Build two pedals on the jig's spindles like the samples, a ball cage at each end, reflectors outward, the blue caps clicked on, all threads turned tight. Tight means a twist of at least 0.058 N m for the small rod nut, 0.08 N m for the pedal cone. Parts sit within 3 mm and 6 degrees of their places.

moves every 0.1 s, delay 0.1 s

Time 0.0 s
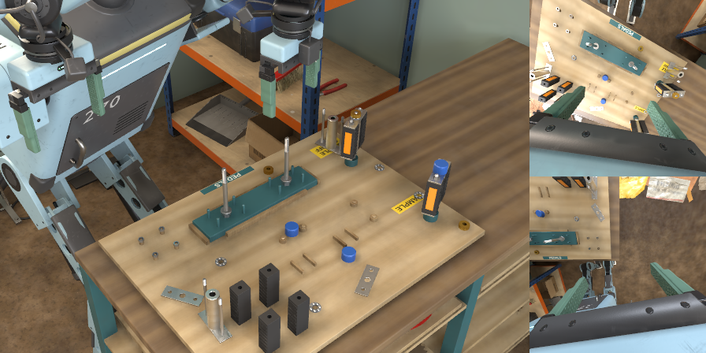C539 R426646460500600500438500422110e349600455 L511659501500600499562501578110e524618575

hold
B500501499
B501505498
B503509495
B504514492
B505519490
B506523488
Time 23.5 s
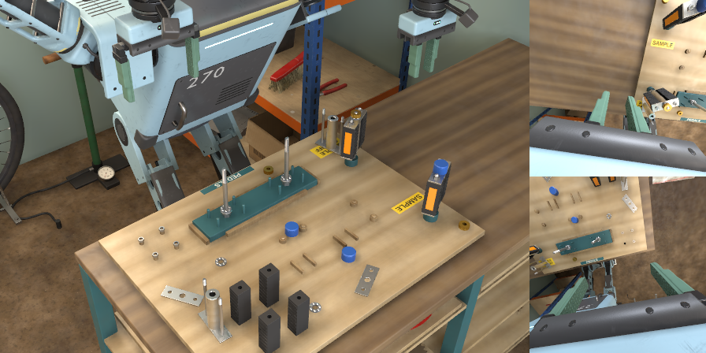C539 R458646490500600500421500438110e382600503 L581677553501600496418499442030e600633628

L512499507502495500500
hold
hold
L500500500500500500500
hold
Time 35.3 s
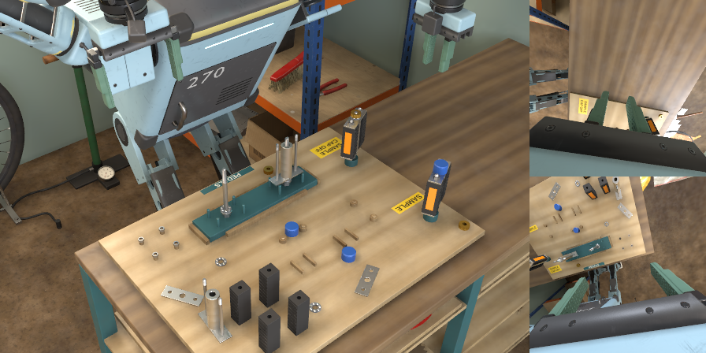C539 R451643482510599500417509445110e373605504 L587676557499600499563500422032e600634632

R479499479501506492500e479520503
R478501478502506492500e479522502
R476503478502505491500e479525501
R476506478502504491500e480528500
R478510478503504491500e482530498
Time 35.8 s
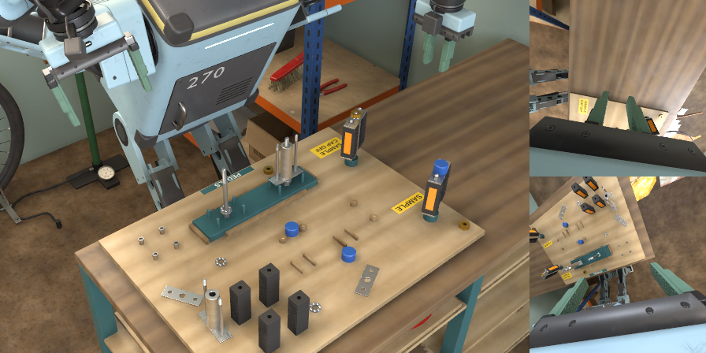C539 R440643471526597501414524454110e362617505 L587676557499600499563500422032e600634632

R480513477504504490500e485532495
R483516477504503490500e487533494
R486520478504501491500
R490523479504500492500
R495525480504498492500e498534487
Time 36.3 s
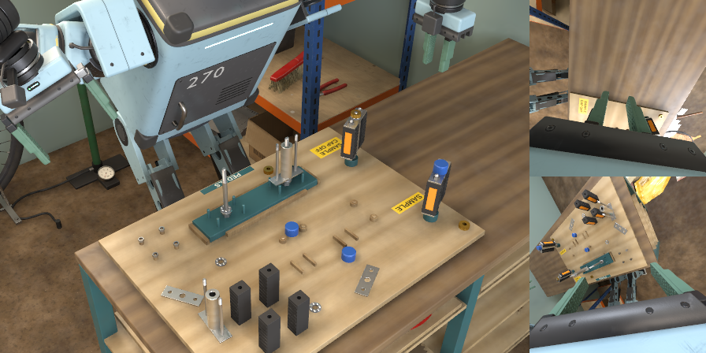C539 R430651459543590506418542461110e354634502 L587676557500600499563500422032e600634632

R501527481504497493500e503536482
R507528482504496494500e507534480
R513528483504494495500e511530479
R518527485503493496500e516526477
R524525487502492497500e519525476
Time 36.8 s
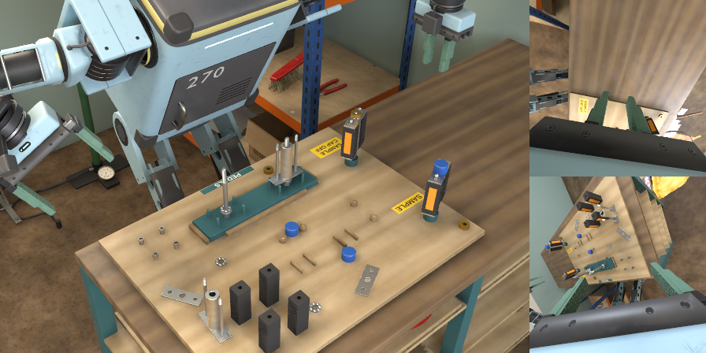C539 R431665449554583516427556460110e357652493 L587676557500600499563500422032e600634632

R528523488502491498500e522519476 Le499498500
R531521490501490499500e525512475
R536519491499489501500e530508473
R538516492498488502500e532504474
R535513494497489503500e530499478
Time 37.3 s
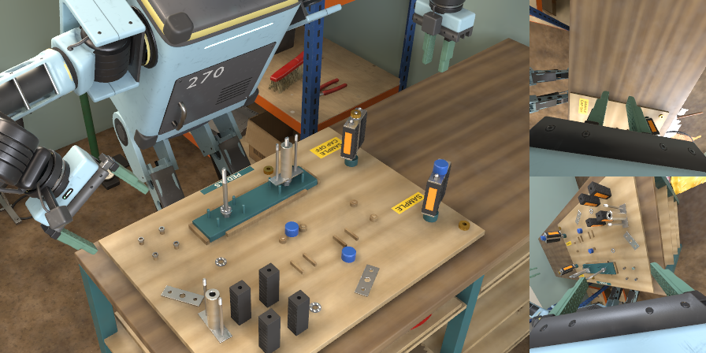C539 R446676443553580527437559450110e369661480 L587676557500600499563500422032e600634632

R533509496496489504500e532496479
R532506496495489506500e533492481
R530504496494490506500e532487483
R527502495492490507500e530483486
R523499494491490508500e530482488
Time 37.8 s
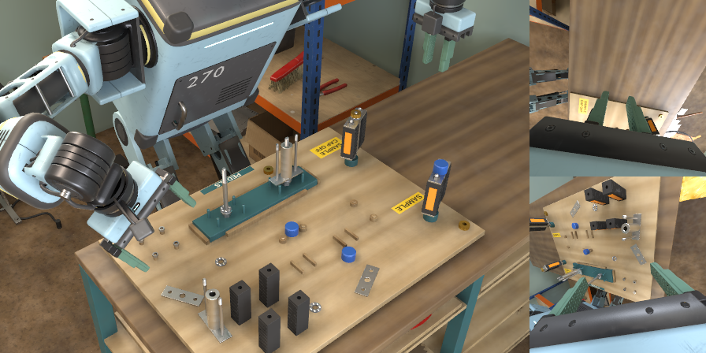C539 R464681440539587531444549433110e386658470 L587676557500600499563500422032e600633632

R520496493491491508500e528480491 Le500500501
R518495493491492508500e526479494 Le500500501
R515493493491493508500e524477496
R512491493491494508500e521479498
R509490492491495508500e520480499
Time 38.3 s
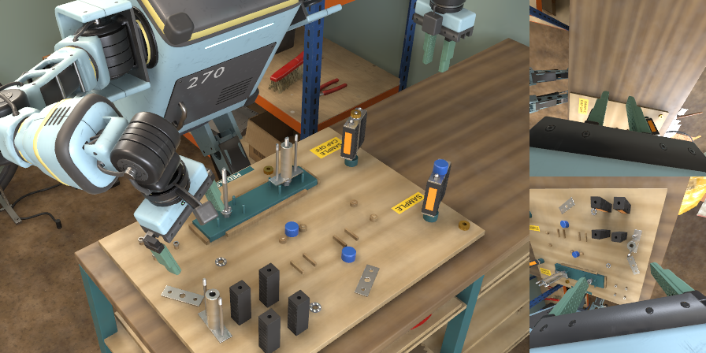C539 R475679436521596521450529418110e401647465 L587676557500600499563500422032e600633632

R507490492491495508500e517480501
R506489493492496507500e515481502
R504489493493497506500e513484502
R502491494494498505500e510487502
R502491495494498504500e507487503
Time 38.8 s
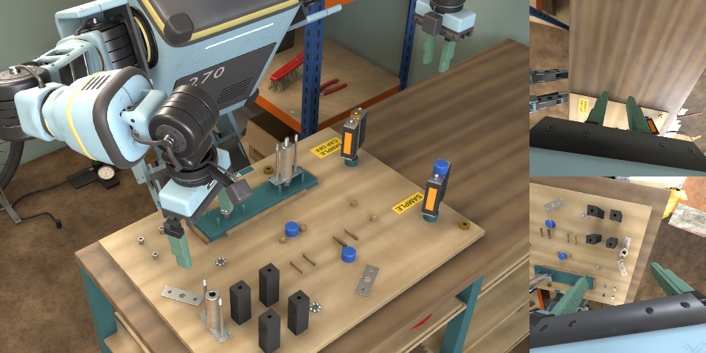C539 R478674433506600507455509411110e410637466 L587676557500600499563500422032e600634632

R501493496495498504500e506489503
R501494497497499503500
R501497498
R500499499
hold
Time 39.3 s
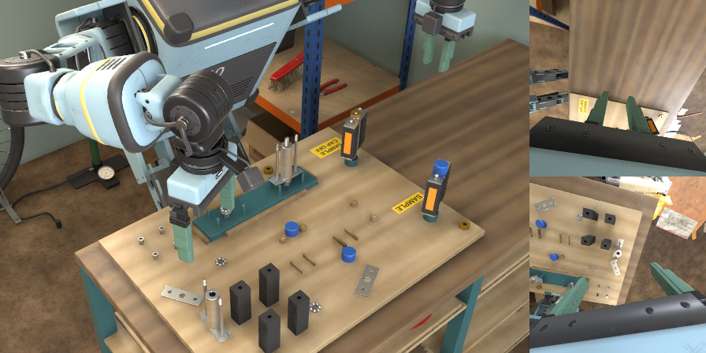C539 R479670431500600500457501410110e413633467 L587676557500600499563500422032e600634632

hold
R500500500499500500500
R500501500499500500460
R500507500500500500460
R500516500500500500460
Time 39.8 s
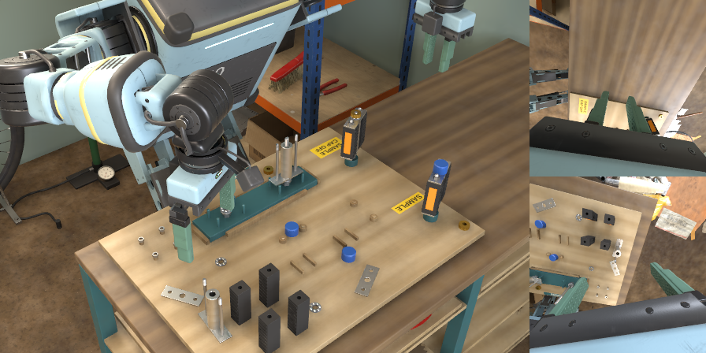C539 R479670430500600500457500410109e413633467 L587676557500600499563500422032e600634632

R500531500500500500460
R500545500500500500460e494515496
R500549500500500500469
R500543500
R500532500
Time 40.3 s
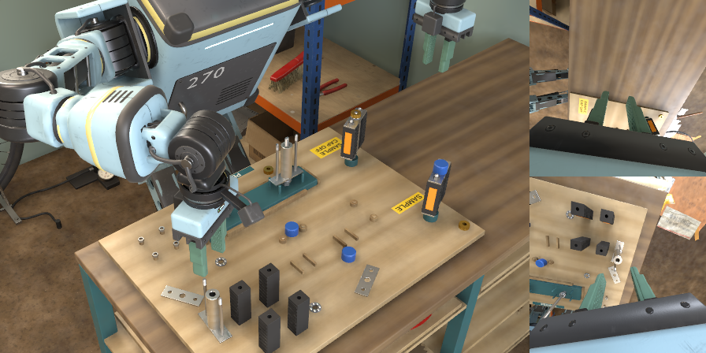C539 R479688430500600500457500410037e410639465 L587676557500600499563500422032e600634632

R500520500500500500500
R500509500
hold
R500501500
hold
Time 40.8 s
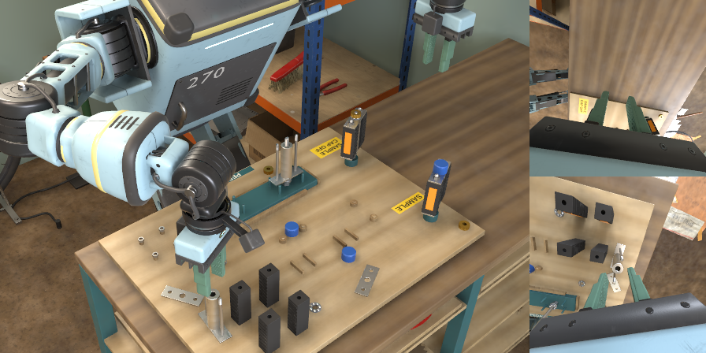C539 R479698430500600500457500410035e409644464 L587676557500600499563500422032e600634632

hold
R500506500
R500516500501500499500
R500527499
R500534499e501511498
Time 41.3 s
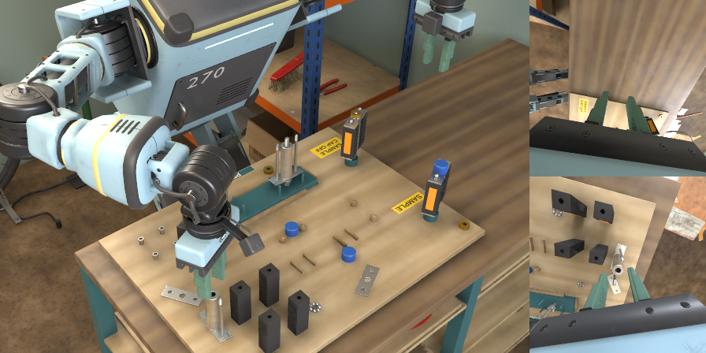C539 R479701430500600500457500410035e409645464 L587676557500600499563500422032e600634632

R500533500e501509498
R500528501
R501519500
R500512500
R500505500
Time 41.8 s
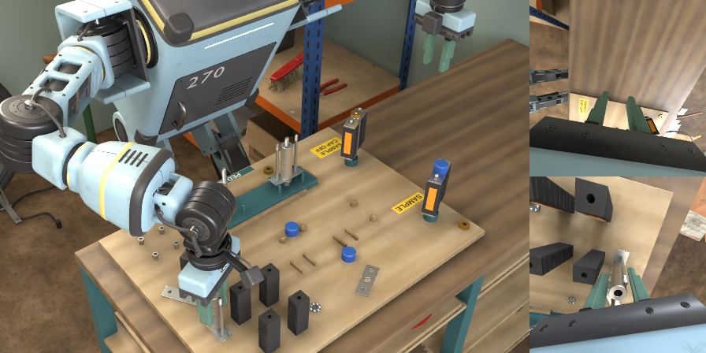C539 R479716430501600501456501410035e410651463 L587676557500600499563500422032e600633632

hold
hold
R500500500500500500465
hold
hold
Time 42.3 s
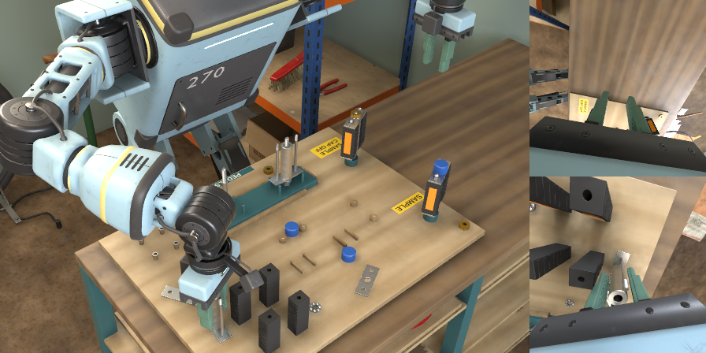C539 R479718430501600501456501410027e410651463 L587676557500600499563500422032e600633632

hold
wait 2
R500491500
R500479500
R501460502500498500500
R500448508500494500500e497477504
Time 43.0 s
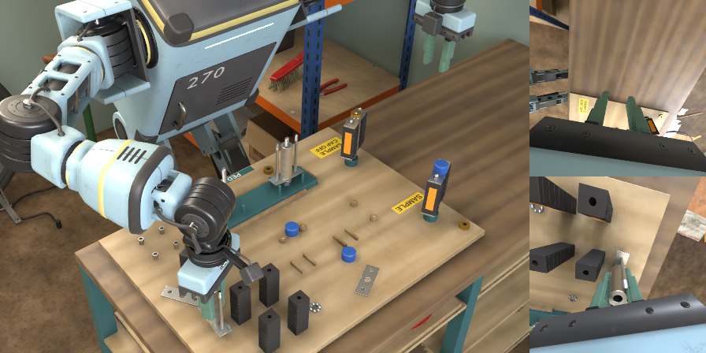C539 R479712430501600501457501410022e409650463 L587676557500600499563500422032e600633632

R501450525500481500500
R501461544500467500500
R502471556500458500500
R503477561500454500500e491491504
R503480563500453501500e494488504
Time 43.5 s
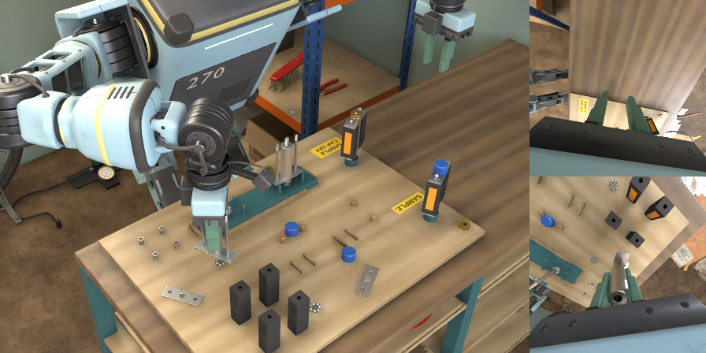C539 R480690450501600500507500400022e404641466 L587676557500600499563500422032e600634632

R503480564501452501500
R502480564501452501500
R502482561501454500500
R502488552501461500500e511490501
R502494543501467500500e512491501
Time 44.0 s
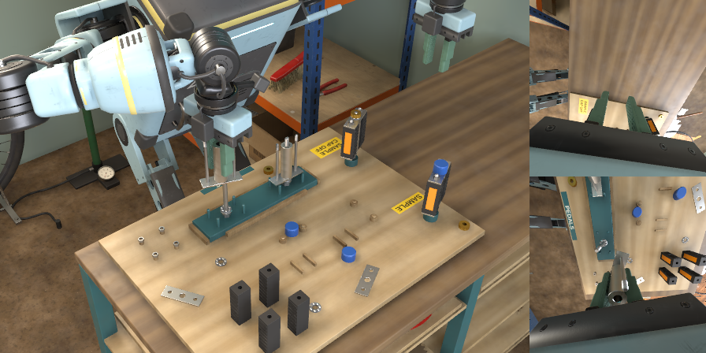C539 R480680483500600499580499440022e405636467 L587676557500600499563500422032e600633632

R502501528501478500500
R501506515501489500500
R500505506501496500500
hold
hold
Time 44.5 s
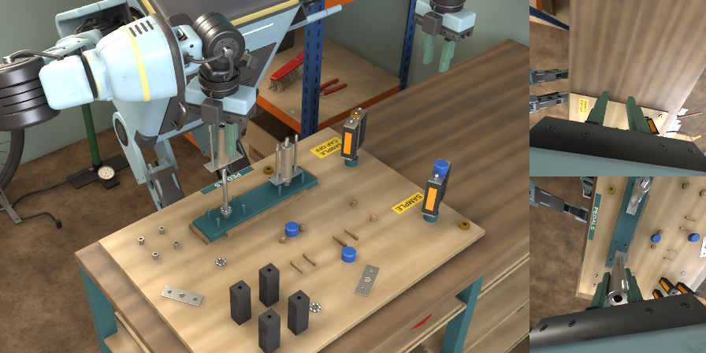C539 R481681493500600500593500464022e409634467 L587676557500600499563500422032e600634632

R500505500
R500511499
R500513499
R500510499
R500505500
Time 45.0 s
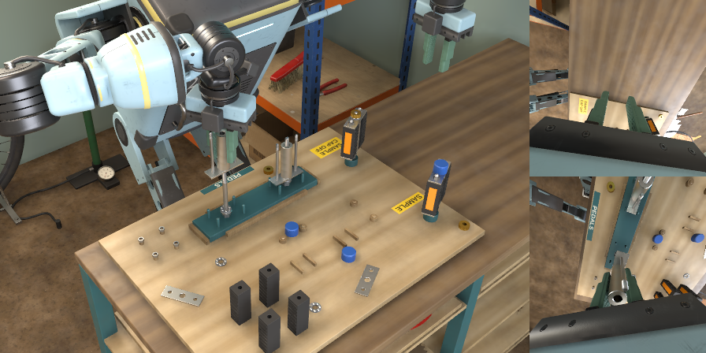C539 R481685493500600500593500464022e409636466 L587676557500600499563500422032e600634632

hold
hold
R500506500
R500514500
R500525500
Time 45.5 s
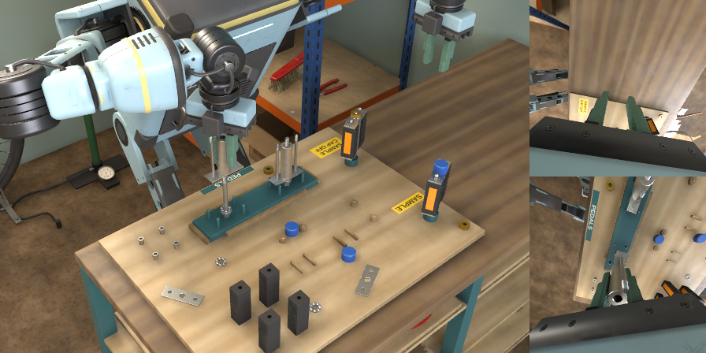C539 R481688493500600500593500464022e409637466 L587676557500600499563500422032e600634632

R500533500e502512497
R500537500e502513497
R500534500
R500526501
R500517501
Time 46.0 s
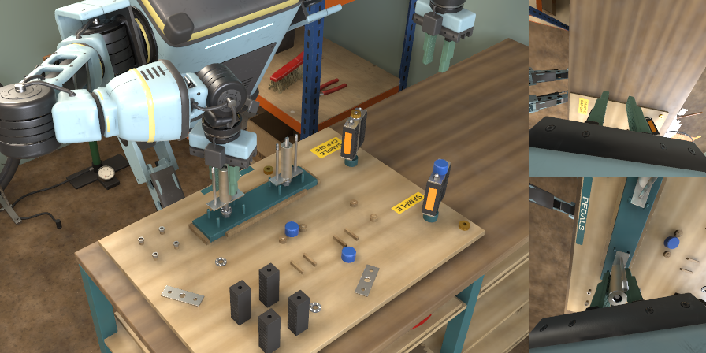C539 R481705493500600501593500464022e409644464 L587676557500600499563500422032e600634632

R500510500
R500506500
hold
hold
hold
R500502500500500500510
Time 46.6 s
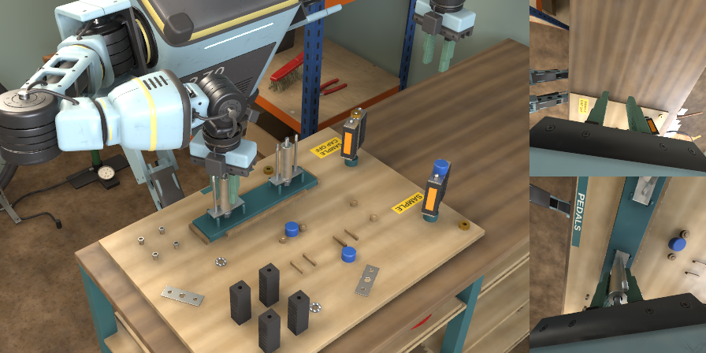C539 R481709493500600500593500464022e410647463 L587676557500600499563500422032e600634632

hold
hold
hold
R500495500
R500487500
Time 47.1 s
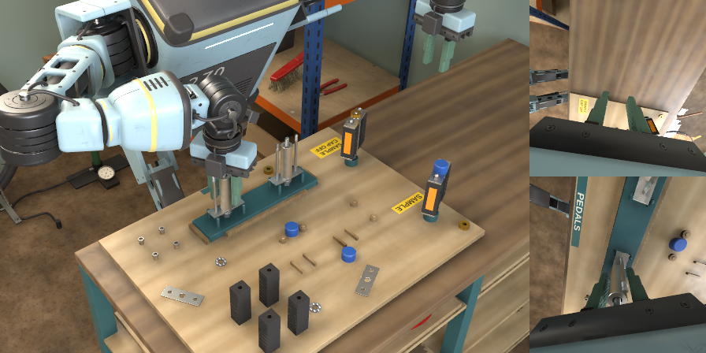C539 R481710493500600500593500464032e410647463 L587676557500600499563500422032e600634632

R500475499
R500462500e497481504
R503457493500496500506e499479505
R508462480500488500500e501484504
R514477465500479500500
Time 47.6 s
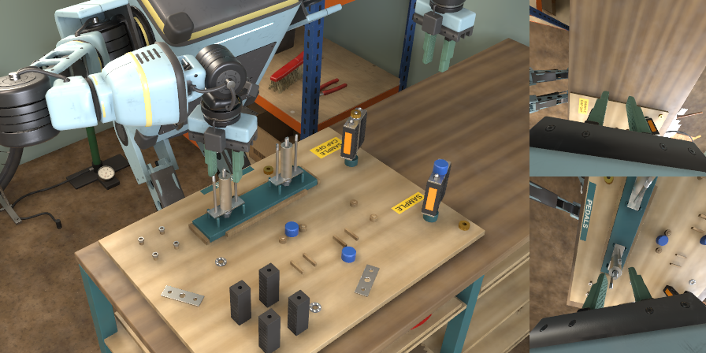C539 R482693491500600500595500468038e409640465 L587676557500600499563500422032e600633632

R520495451500471500500
R523508443500466500500
R524511443500464500500e518510496
R524511444499465500500e521507497
R523512445499466500500e525509497
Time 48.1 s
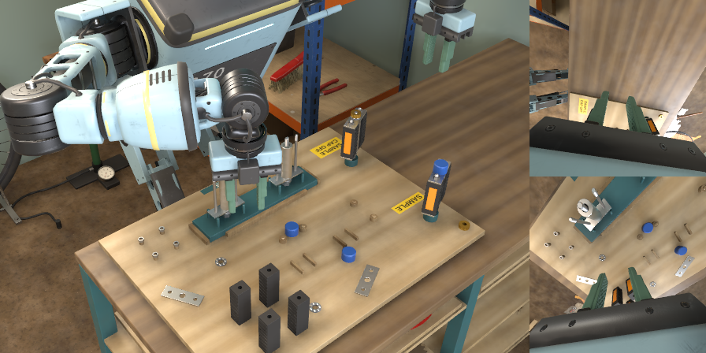C539 R493692464500600501597499524038e415643464 L587676557500600499563500422032e600634632

R520515452499471500500e522510498
R515519463499477499500
R510519475499485499500
R505515488499492500500
R502510496499497500500
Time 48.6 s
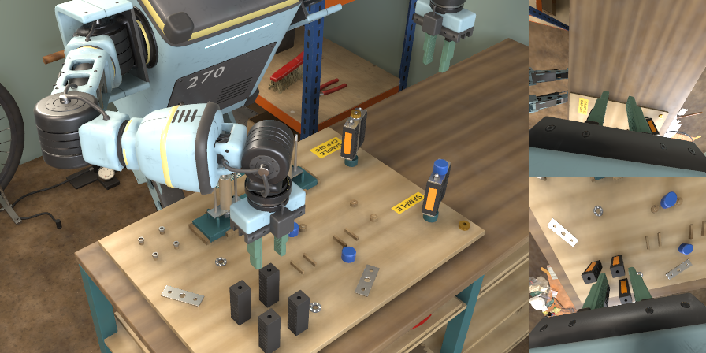C539 R501700444501600501579499561038e426648463 L587676557500600499563500422032e600633632

hold
hold
R500500500
hold
R500504500
R500512500
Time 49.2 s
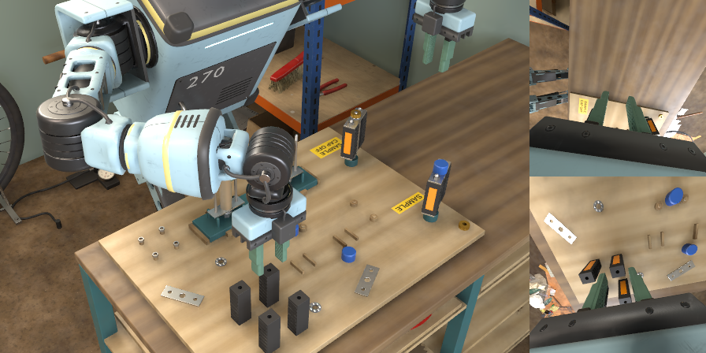C539 R501702444501600500578499563038e426649462 L587676557500600499563500422032e600633632

R500522500
R501528500
R500528500
R500524500e501509499
R500518500e499504500
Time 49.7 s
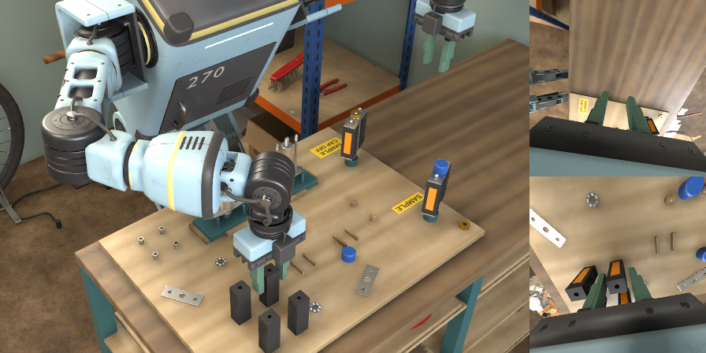C539 R502714444501600500578499562038e427655462 L587676557500600499563500422032e600633632

R500511501
R501504500
R500503500
hold
R500500500500500500462
hold
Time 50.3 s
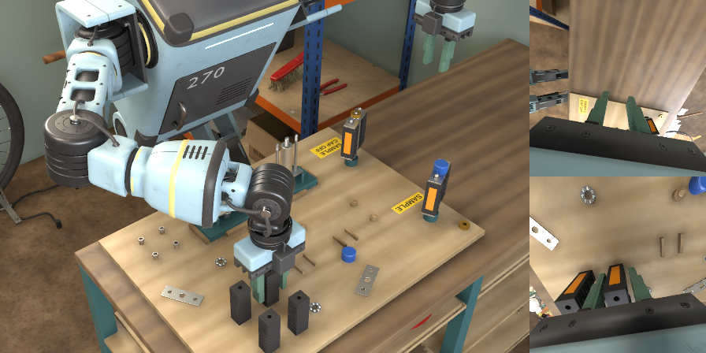C539 R502718444501600500578499562038e427656462 L587676557500600499563500422032e600634632

hold
hold
hold
hold
R500492500
R499483503500502500500
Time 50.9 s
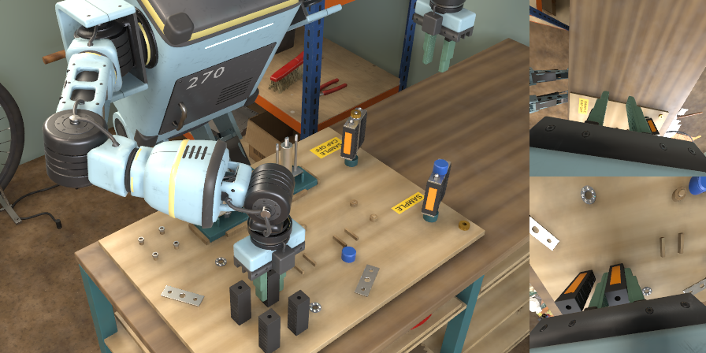C539 R502718444501600500578499562025e427656462 L587676557500600499563500422032e600634632

R497471514500513500500
R493464528501525500500
R490464537500534500500e484479501
R489468543500539500500
R488470545501542501500
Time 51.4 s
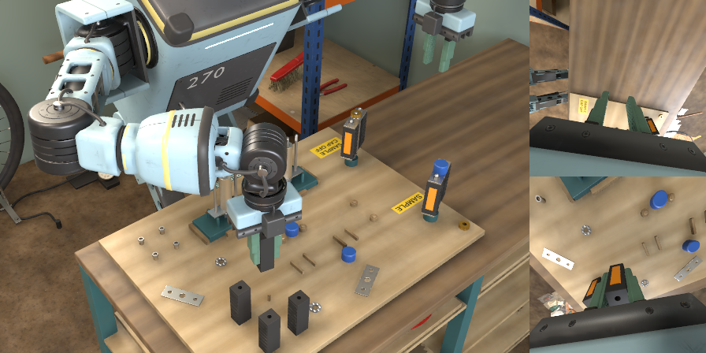C539 R499704454501600500594499534025e422649462 L587676557499600499563500422032e600634632

R488469546501543501500e490475505
R488470546500543500500e493474506
R488470547500543500500e494474507
R488473545501541501500e496479506
R490478540501537501500e498480506
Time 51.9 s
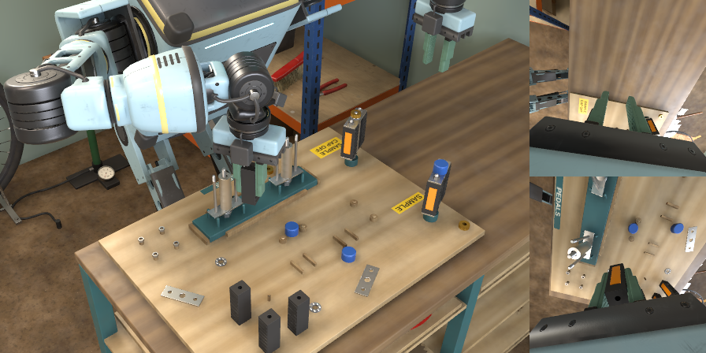C539 R493688478501600499591499458025e416637465 L587676557499600499563500422032e600634632

R492487533501530500500e499485505
R495497521501519500500e500492503
R497503510501510500500e500498501
R499504503
R500501501500501500500
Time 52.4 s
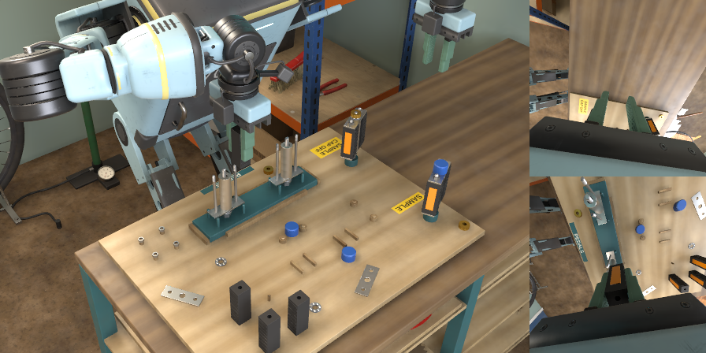C539 R489682493500600500563500423025e416631467 L587676557499600499563500422032e600634632

hold
hold
R497501504
R494503508
R493503510
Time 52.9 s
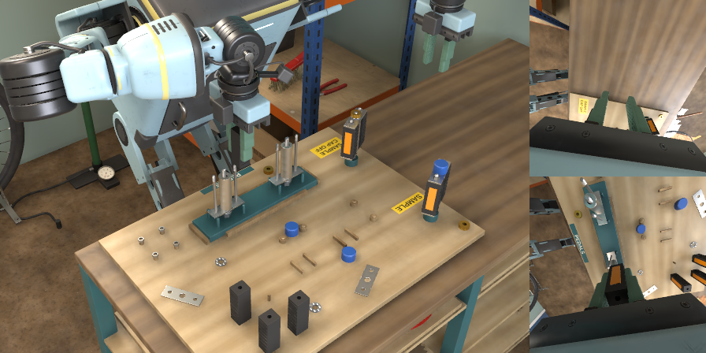C539 R488683493500600500562500422025e416631467 L587676557500600499563500422032e600634632

R494503509
R496505505
R498507502
R500509500
R500509500
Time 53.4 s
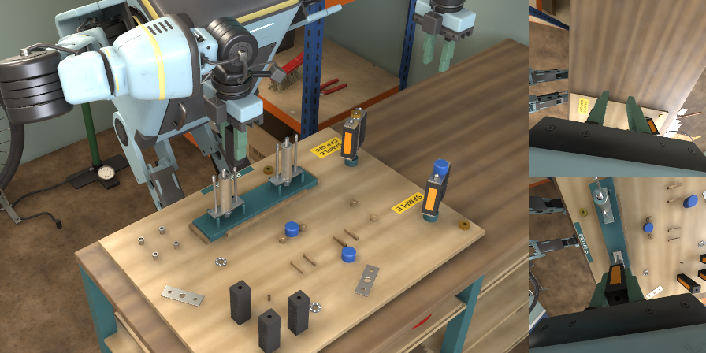C539 R485685497500600500562500422025e415632467 L587676557500600499563500422032e600634632

R500506500
hold
hold
hold
R500510500
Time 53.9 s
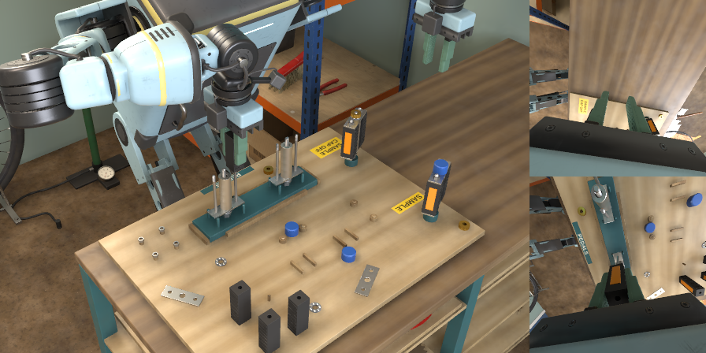C539 R486688497500600500563500422025e415633466 L587676557500600499563500422032e600634632

R500522500e503507498
R500535500e504513496
R500542501e505517495
R500538501
R500526500
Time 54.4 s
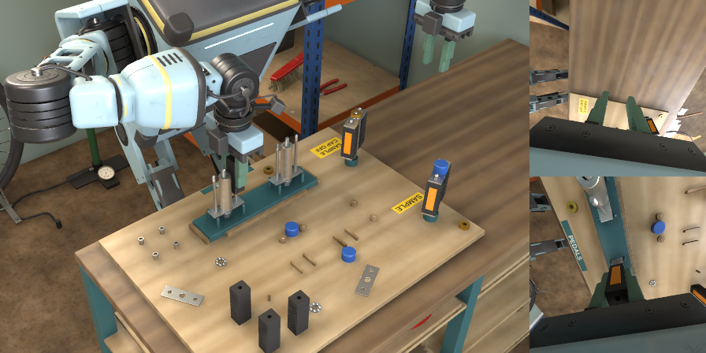C539 R486704497499600500562501422025e416638465 L587676557500600499563500422032e600634632

R500515500
R500507500
R500502500
R500502500
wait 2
R500502500500500500510
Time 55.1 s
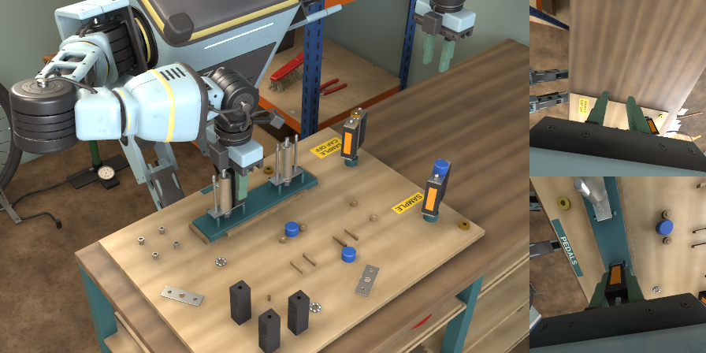C539 R486709497500600500562500422025e417642464 L587676557500600499563500422032e600634632

hold
hold
hold
R500494500
R500486500
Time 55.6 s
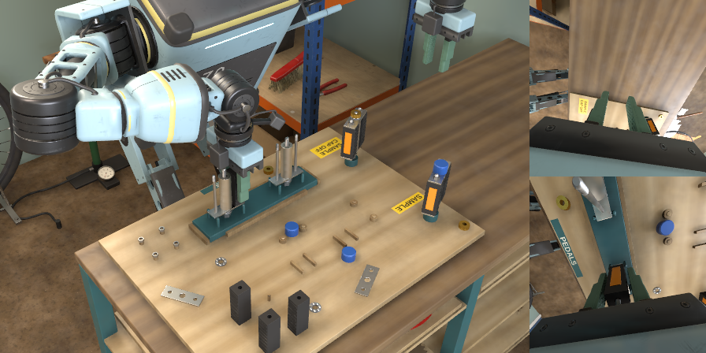C539 R486709497500600500562500422035e417643464 L587676557500600499563500422032e600634632

R500473500
R500460500e496480506
R504457489500507500503e495480506
R511465472500519500500e498485505
R518480455501529500500e503493502
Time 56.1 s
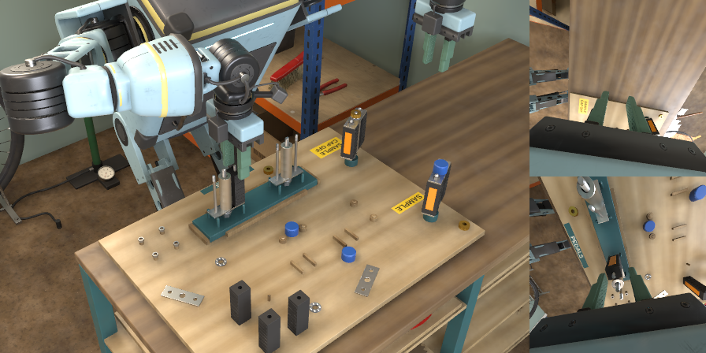C539 R487692494500600500557500418038e415635466 L587676557500600499563500422032e600634632

R523495445500536500500e509501499
R524506441500539500500e515504498
R524509439500540500500e519505498
R524508439499540500500e523503499
R524509439499541500500e529506499
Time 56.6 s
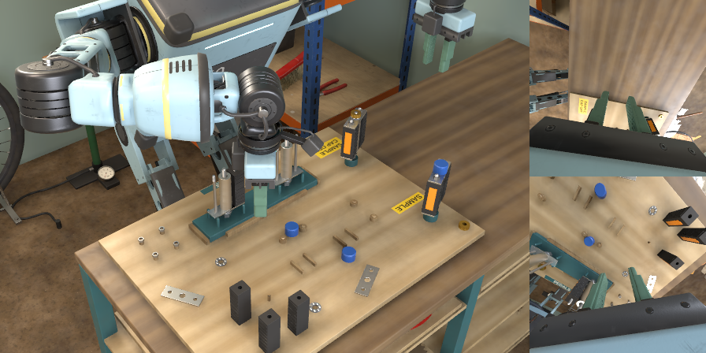C539 R499691464500600502492502400038e420635466 L587676557500600499563500422032e600634632

R524508441499539500500e533508500
R523510443499537500500e538508502
R520512449499534500500
R516516459499528500500
R511518471498519500500
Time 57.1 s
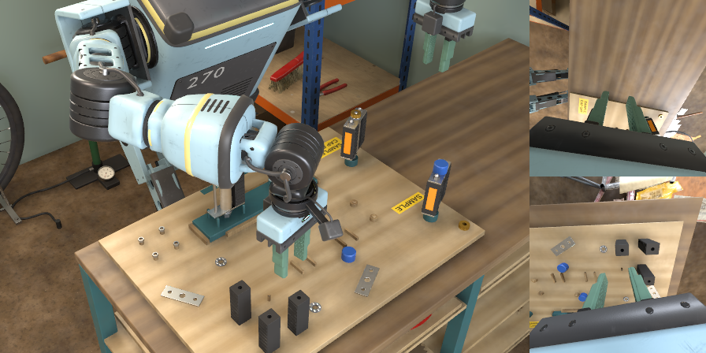C539 R511696435500600502431502427038e439639466 L587676557500600499563500422032e600633632

R507516484498510500500
R503511494499504500500
R501506499
hold
hold
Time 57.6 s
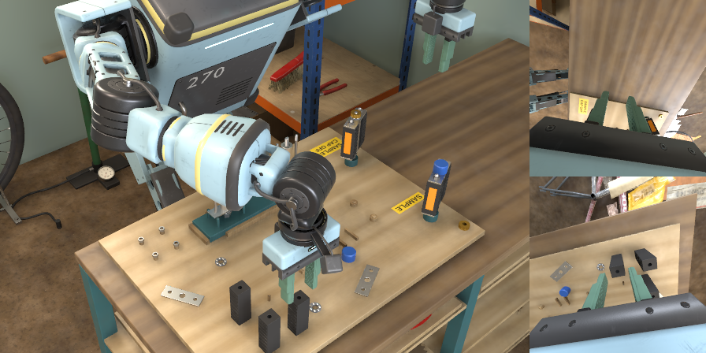C539 R513701429500600501422501438038e446644467 L587676557500600499563500422032e600634632

hold
R501508500
R501517500
R500526500
R500529500
R500527501e500510499
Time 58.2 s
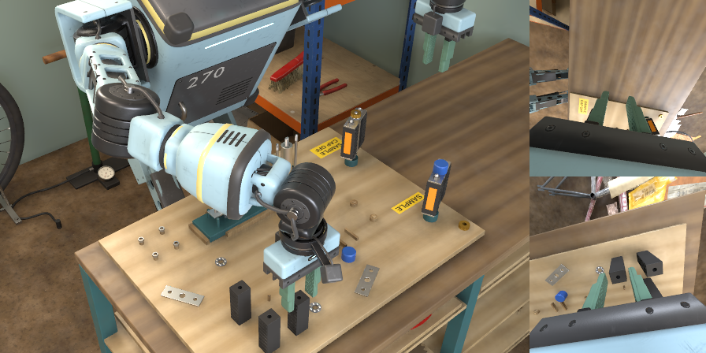C539 R513708429500600500422501438038e446647466 L587676557500600499563500422032e600634632

R500522500500500499500e501506499
R500514500e501505499
R500509500
R500504500
hold
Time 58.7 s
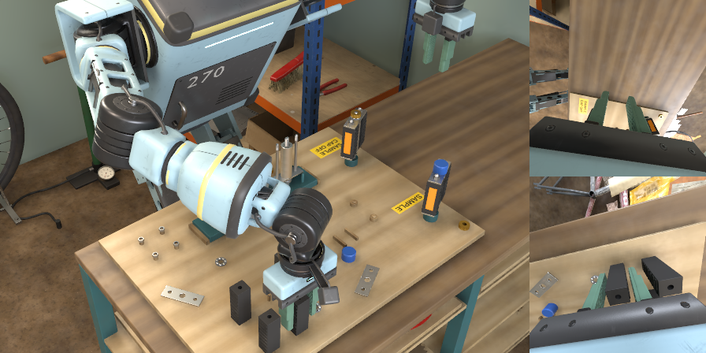C539 R513718429501600501422501438038e446651466 L587676557500600499563500422032e600633632

hold
R500500500500500500462
hold
hold
hold
hold
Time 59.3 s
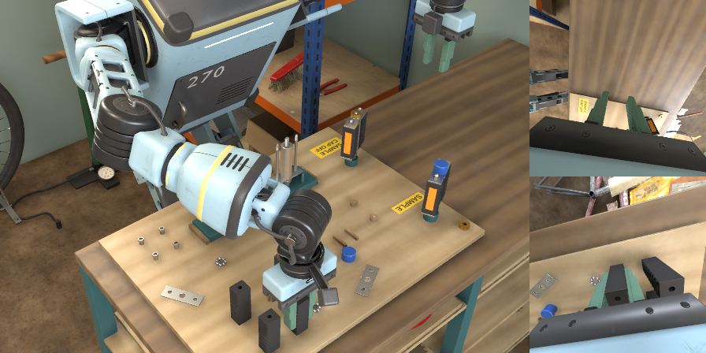C539 R513718429501600501422501438025e446652466 L587676557500600499563500422032e600633632

hold
R500492500
R499482503500498500500
R492472515500489500500
R484467529500478500500
R477467540500469500500e460477496
